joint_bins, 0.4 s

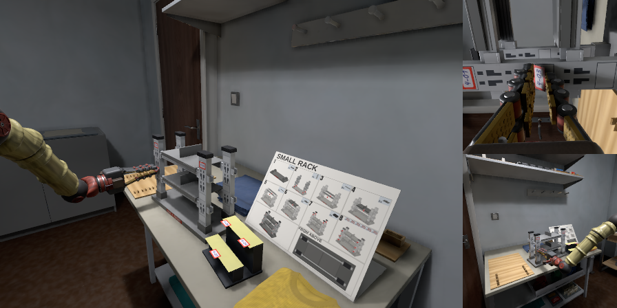R joints -64 83 29 26 -117 70 -126, 629 682 158, 99 11 3, 3 0 -100, 14. Torso joints 421. Base. Camera 370 -264 514, 56 78 -29, 82 -58 1

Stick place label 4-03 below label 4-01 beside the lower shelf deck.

131 119 128 136 138 111 122 28 128 128 128 128
